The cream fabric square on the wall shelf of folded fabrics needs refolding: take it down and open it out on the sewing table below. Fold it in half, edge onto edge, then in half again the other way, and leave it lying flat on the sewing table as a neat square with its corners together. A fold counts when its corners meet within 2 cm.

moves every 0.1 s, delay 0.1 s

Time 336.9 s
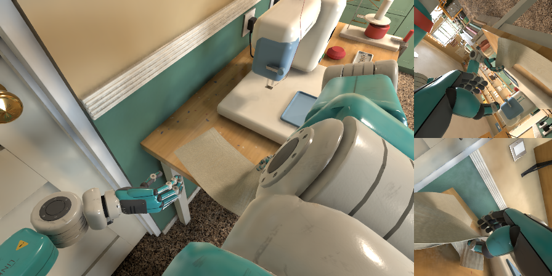C552 R532610310458580543442440555025t510513582i514549583m503549583r492549580l482550572e549549307 L480590296544526586411500545030t510489582i514449583m503449583r492449580l482447572e437563227 E445552

R508504496501501503500e502508495
R507504496
R507505497500500501500
R506505498
R506506498
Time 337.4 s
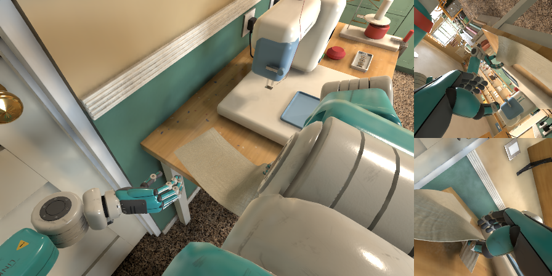C552 R536612309455577545446437555025t510513582i514549583m503549583r492549580l482550572e550554304 L480590296544526586411500545030t510489582i514449583m503449583r492449580l482447572e437563227 E445552

R506505498
R504503498
hold
hold
hold
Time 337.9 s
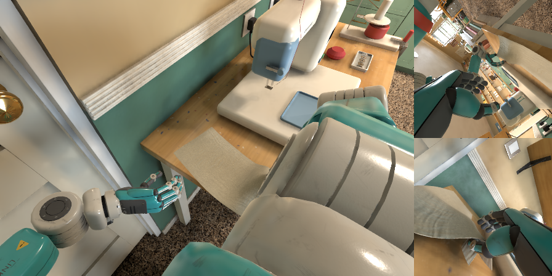C552 R538615309455577544446437555025t510513582i514549583m503549583r492549580l482550572e550556303 L480590296544526586411500545030t510489582i514449583m503449583r492449580l482447572e437563227 E445552

R501502500e504500497
R503505502
R504505502
R503504502
R504503504
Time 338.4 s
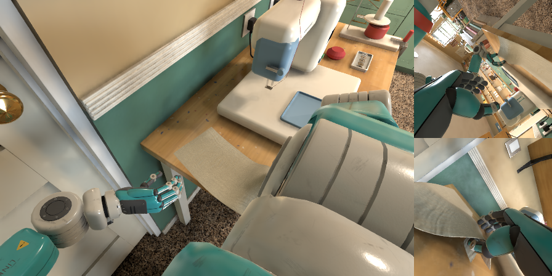C552 R539617309455577544445437555025t510513582i514549583m503549583r492549580l482550572e550557302 L480590296544526586411500545030t510489582i514449583m503449583r492449580l482447572e437563227 E445552

R505501505
R505499505e505497498
R504499505
R505499505
R504500505
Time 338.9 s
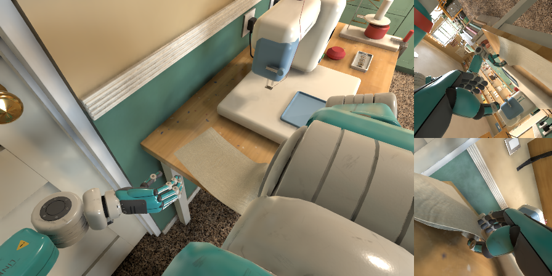C552 R541617312455577544446437555025t510513582i514549583m503549583r492549580l482550572e552557301 L480590296544526586411500545030t510489582i514449583m503449583r492449580l482447572e437563227 E445552

hold
R501499500
hold
hold
R501499495
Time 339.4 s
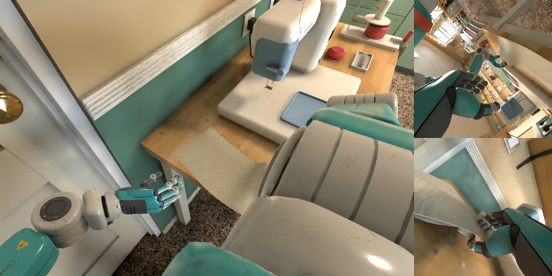C552 R542617314455577544446437555025t510513582i514549583m503549583r492549580l482550572e552557301 L480590296544526586411500545030t510489582i514449583m503449583r492449580l482447572e437563227 E445552

R501499492
R501499490
R500499491
R498500491
R496500491
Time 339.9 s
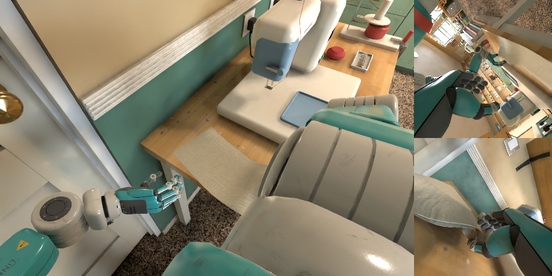C552 R542617311455577545446437555025t510513582i514549583m503549583r492549580l482550572e552557300 L480590296544526586411500545030t510489582i514449583m503449583r492449580l482447572e437563227 E445552

R495500492
R495500493
R497500495
hold
hold
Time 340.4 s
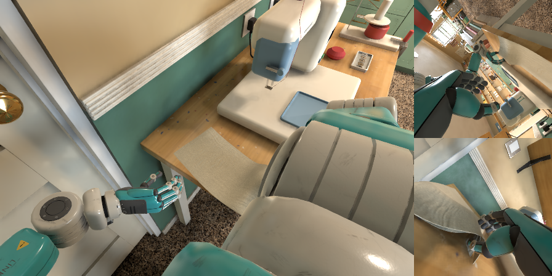C552 R540618308455577545445437555025t510513582i514549583m503549583r492549580l482550572e552558300 L480590296544526586411500545030t510489582i514449583m503449583r492449580l482447572e437563227 E445552

hold
R499498500501503501500
R498495501501505501500
R498494502501505501500
R498494502501503500500
R498494503501502500500
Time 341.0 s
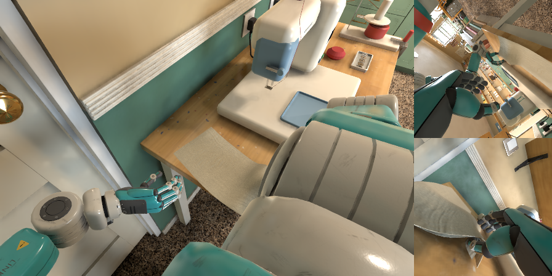C552 R539616309457576548449436557025t510513582i514549583m503549583r492549580l482550572e552557301 L480590296544526586411500545030t510489582i514449583m503449583r492449580l482447572e437563227 E445552

R498495503
R498495503
R498495503
R499496502
hold
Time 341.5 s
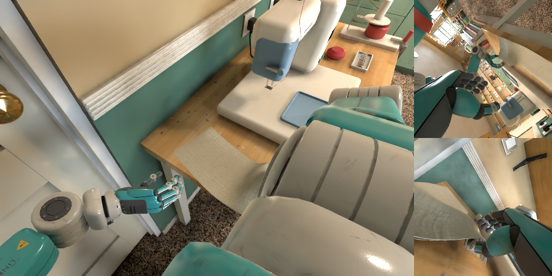C552 R538614311457576549450435558025t510513582i514549583m503549583r492549580l482550572e552554302 L480590296544526586411500545030t510489582i514449583m503449583r492449580l482447572e437563227 E445552

hold
hold
R501501498t500504501i500494500m500494500r500495500l500494500
R502503498
R502503497t500504500i500494499m500494499r500495500l500495500
R502503497t500506500i500494500m500494500r500495500l500495500
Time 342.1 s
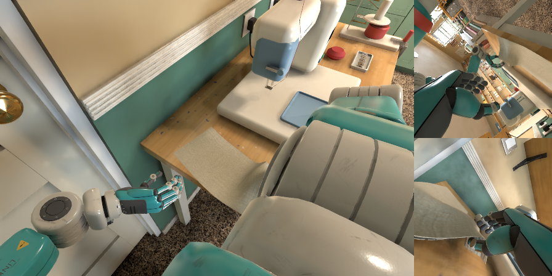C552 R539614311457576549450435558019t510516582i514545583m503544583r492546580l482546572e552555302 L480590296544526586411500545030t510489582i514449583m503449583r492449580l482447572e437563227 E445552

R502503498i500495500m500495500r500495500l500495500
R502503498t500505500i500495500m500495500r500494500l500495500
R502502498t500506500i500494500m500494500r500494500l500495500
Rt500506500i500494500m500494500r500494500l500495500
Rt500506500i500494499m500494500r500494500l500495500
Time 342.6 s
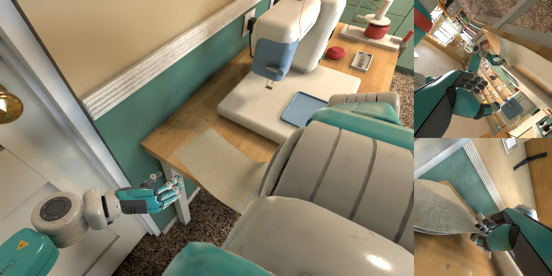C552 R539616310457576549450435558004t510523582i514537583m503536583r492538581l482539572e552557301 L480590296544526586411500545030t510489582i514449583m503449583r492449580l482447572e437563227 E445552

Rt500507500i500493498m500494500r500494500l500495500
Rt500509499m500494499r500494499l501495500
Ri499496498m500496497
Rt501518494i498491496m501493496
Rt502524492i497488495m501492496
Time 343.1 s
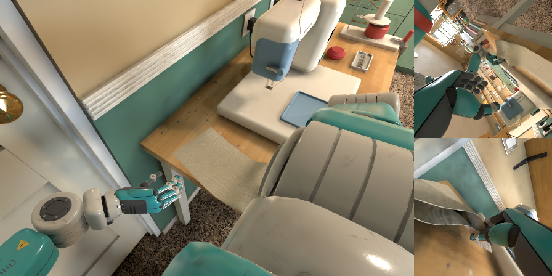C552 R540616310457576549450435558001t510522584i515534583m502532585r491530581l482531572e552557301 L480590296544526586411500545030t510489582i514449583m503449583r492449580l482447572e437563227 E445552

Rt502525491
hold
Rr501498499
hold
hold
R498493501499499499500
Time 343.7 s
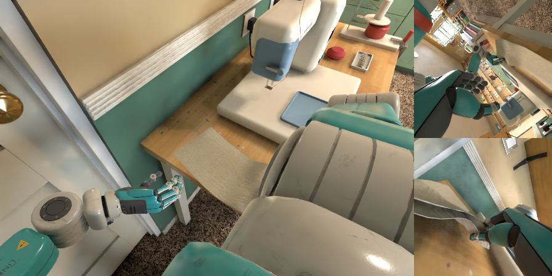C552 R540616310457576549450435558000t510522584i516532583m505532585r491531581l482530572e552557301 L480590296544526586411500545030t510489582i514449583m503449583r492449580l482447572e437563227 E445552

R496485503497499497500
R494481505495498496500
R493479505495498496500
R492478506495498495500
R491478508494499495500
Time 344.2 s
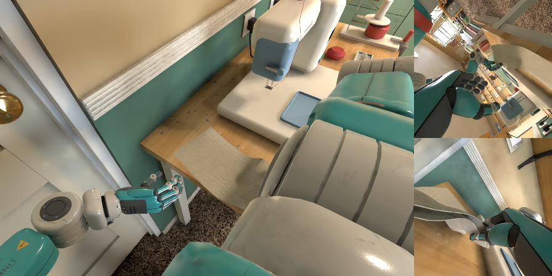C552 R537608313461582542445442561000t510522584i516532583m505532585r491531581l482530572e552546305 L480590296544526586411500545030t510489582i514449583m503449583r492449580l482447572e437563227 E445552

R490477509492500495500
R488476511491501494500
R486475512490501493500
R486475512490501493500
R485476513490500493500
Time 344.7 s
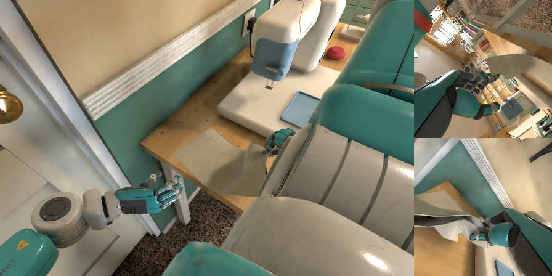C552 R531596318471591529440460569000t510522584i516532583m505532585r491531581l482530572e551524307 L480590296544526586411500545030t510489582i514449583m503449583r492449580l482447572e437563227 E445552

R484478515489501493500
R484480516488501492500
R483481516487501491500e488470489
R483481516487501491500
R483482517487502492500
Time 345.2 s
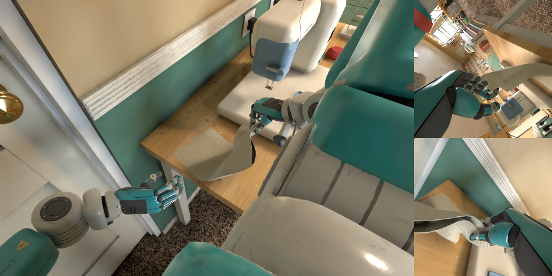C552 R523586326484598511437482575000t510522584i516532583m505532585r491531581l482530572e546505302 L480590296544526586411500545030t510489582i514449583m503449583r492449580l482447572e437563227 E445552

R488487512491501494500
R495494504496500497500
R500498499499500499500
R501500498
hold
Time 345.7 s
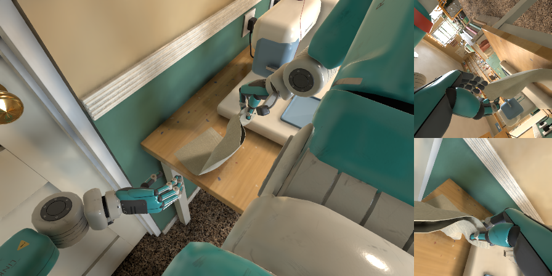C552 R518581331493600497437498578000t510522584i516532583m505532585r491531581l482530572e542499300 L480590296544526586411500545030t510489582i514449583m503449583r492449580l482447572e438563227 E445552

hold
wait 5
R495500505494505501500
R489501511487509502500
R488501514486511502500
R490501513487510501500
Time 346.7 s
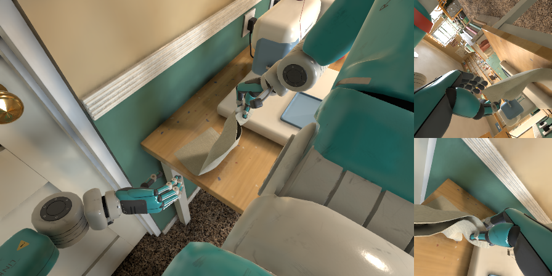C552 R516582333491599489442504581000t510522584i516532583m505532585r491531581l482530572e545501300 L480590296544526586411500545030t510489582i514449583m503449583r492449580l482447572e438563227 E445552

R489502512487509500500
R487504512486508499500
R487510513488506494500
R487516512490503487500
R487520512492501484500
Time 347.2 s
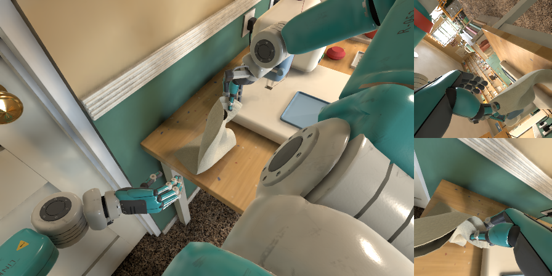C552 R509584340490594467456525586000t510522584i516532583m505532585r491531581l482530572e551516304 L480590296544526586411500545030t510489582i514449583m503449583r492449580l482447572e437563227 E445552

R487520513493500483500
R492515509494501487500
hold
hold
hold
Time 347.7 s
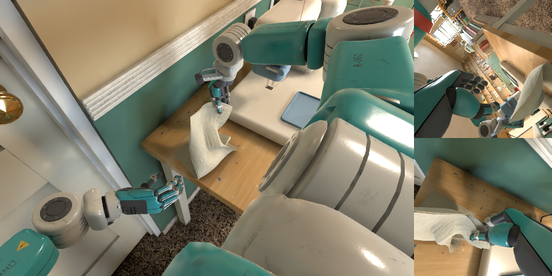C553 R505593345511589456466545583000t510522584i516532583m505532585r491531581l482530572e546536311 L480590296544526586411500545030t510489582i514449583m503449583r492449580l482447572e438563226 E445552

hold
hold
hold
R501499497
hold
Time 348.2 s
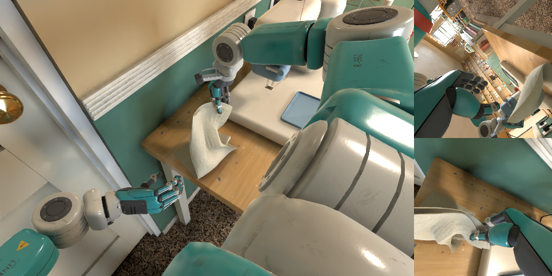C552 R505593345511589456465545583000t510522584i516532583m505532585r491531581l482530572e546536311 L480590296544526586411500545030t510489582i514449583m503449583r492449580l482447572e438563227 E445552

hold
hold
R501496497502496495500
R501493496504491490500
R501491496506489488500
R501491496506490488500
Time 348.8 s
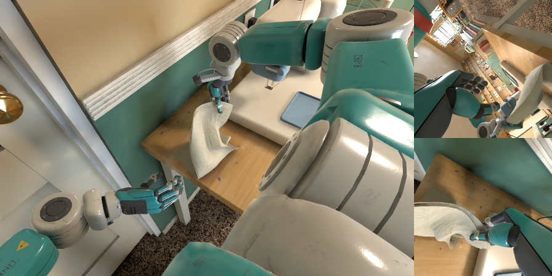C552 R505591345519589459463545581000t510522584i516532583m505532585r491531581l482530572e545537312 L480590296544526586411500545030t510489582i514449583m503449583r492449580l482447572e437563227 E445552

R501491496506490489500
R501491496506490489500
R501491496505490488500
R501492496505490488500
R501492495505490489500
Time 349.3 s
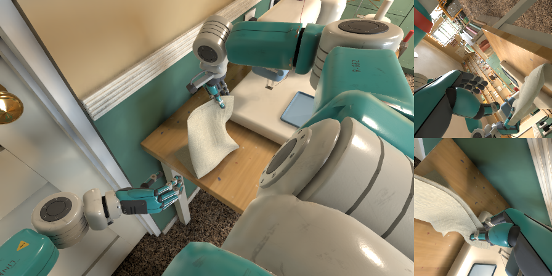C552 R506587344545586475458545579000t510522584i516532583m505532585r491531581l482530572e544540312 L480590296544526586411500545030t510489582i514449583m503449583r492449580l482447572e438563227 E445552

R501492495505491490500
R501495497503494493500
R501498498
hold
hold
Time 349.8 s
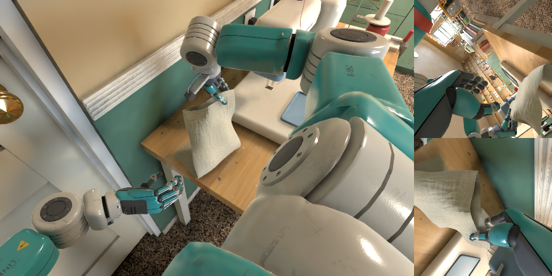C552 R506584344559580487455546576000t510522584i516532583m505532585r491531581l482530572e542542313 L480590296544526586411500545030t510489582i514449583m503449583r492449580l482447572e438563227 E445552

hold
hold
hold
hold
hold
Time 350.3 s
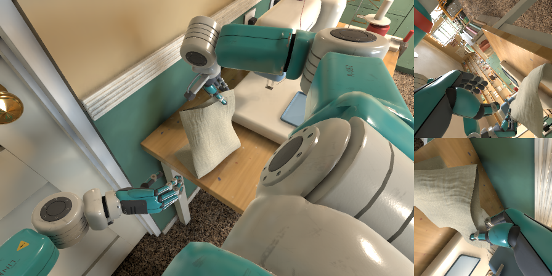C552 R506584344559580486455547576000t510522584i516532583m505532585r491531581l482530572e542542313 L480590296544526586411500545030t510489582i514449583m503449583r492449580l482447572e438563227 E445552

hold
hold
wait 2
R501500498
R500508499499498499500
R499515500498496497500
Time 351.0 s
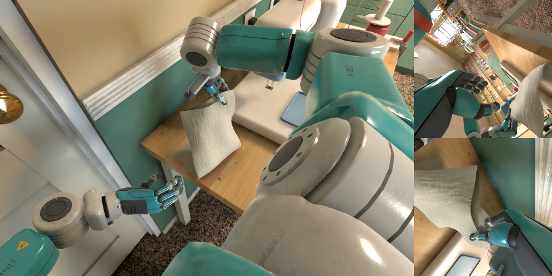C552 R506585344559579486455547576000t510522584i516532583m505532585r491531581l482530572e542542313 L480590296544526586411500545030t510489582i514449583m503449583r492449580l482447572e438563227 E445552

R499519501498495496500
R499519500497495496500
R499518500497496496500
R498517500497497497500
R498517501497497497500
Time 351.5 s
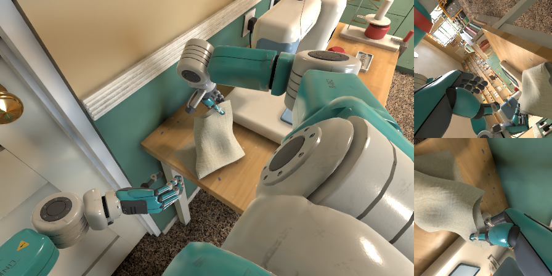C552 R506594345565575487452553570000t510522584i516532582m505532585r491531581l482530572e538549312 L480590296544526586411500545030t510489582i514449583m503449583r492449580l482447572e438563227 E445552

R498516501497498498500
R499515500498498498500
R499514500498498498500
R499508499
R500502499
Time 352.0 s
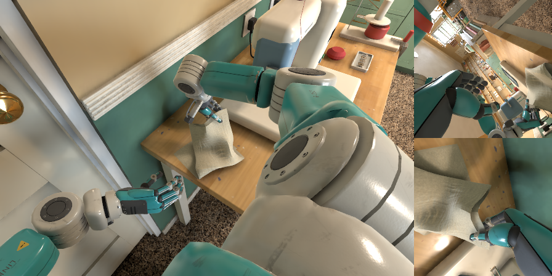C552 R505603346569571486452559565000t510522584i516532582m505532585r491531581l482530572e534555312 L480590296544526586411500545030t510489582i514449583m503449583r492449580l482447572e438563227 E445552

R501499499500500500500
R501499498
hold
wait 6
L500497498
R500500499e496498500 L500494498e503497501
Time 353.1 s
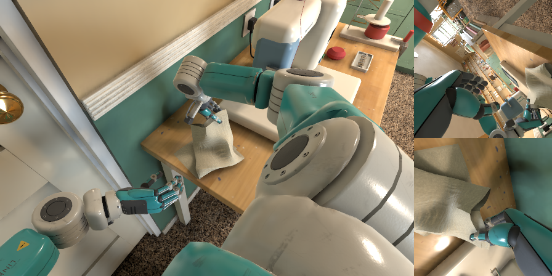C552 R504603346569571486452559565000t510522584i516532582m505532585r491531581l482530572e533555312 L480590296544526586411500545030t510489582i514449583m503449583r492449580l482447572e438563227 E445552

Re494496498 L501489499e504493501
R501500498e493494497 L501486498e505489501
Re492493497 L501483498e505486501
Re491491496 L500481498e505484501
Re490491496 L500480498e505483501
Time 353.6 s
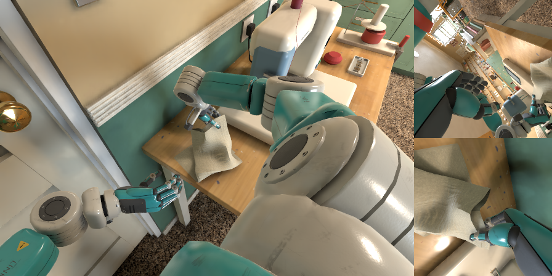C552 R504610347569571486452559565000t510522584i516532582m505532585r491531581l482530572e531559311 L480590297544526586411500545030t510489582i514449583m503449583r492449580l482447572e438565226 E445552

R500499498e490491496 L500480498e504482501
Re490491496 L501482499e504484502
Re490492496 L501484499e504486502
R501498498e491493497 L501487498e504489501
Re493495498 L500491498e503493501
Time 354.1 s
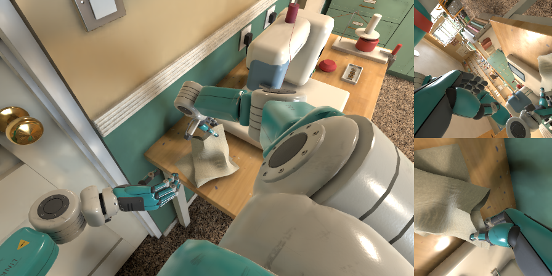C552 R503619347569571486452560565000t510522584i516532582m505532585r491531581l482530572e526562310 L479590297544526586411500545030t510489582i514449583m503449583r492449580l482447572e439565227 E445552

L500495498
hold
hold
hold
R502490496502502502500
R504481494505503505500
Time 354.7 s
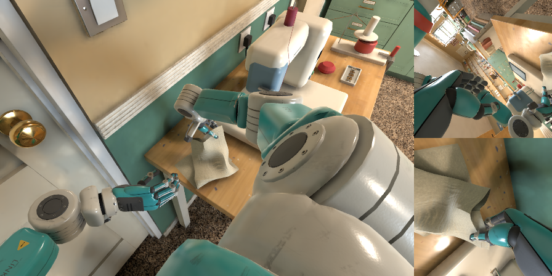C552 R503621347569571486452559565000t510522584i516532582m505532585r491531581l482530572e525563309 L479590297544526586411500545030t510489582i514449583m503449583r492449580l482447572e439566226 E445552

R506476493506503506500
R506476493505503505500
R505477493505504505500
R505479493505503505500
R507482490506502505500
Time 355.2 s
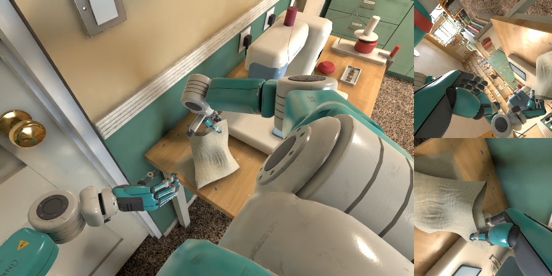C552 R505610345562578489451549572000t510522584i516532582m505532585r491531581l482530572e536556311 L479590297544526586411500545030t510489582i514449583m503449583r492449580l482447572e439566226 E445552

R509486487506500506500
R512489484506499506500
R513492482505498505500
R513495480505498505500
R513496480506498506500
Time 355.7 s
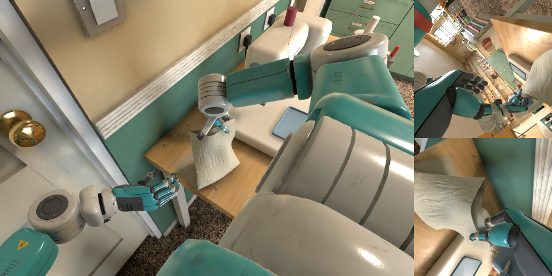C552 R509604339554584497447536577000t510522584i516532583m505532585r491531581l482530572e545541311 L479590297544526586411500545030t510489582i514449583m503449583r492449580l482447572e439566226 E445552

R514497480506497506500
R515498480506497506500
R515501480507498506500
R515503480507498506500
R514503480508498506500
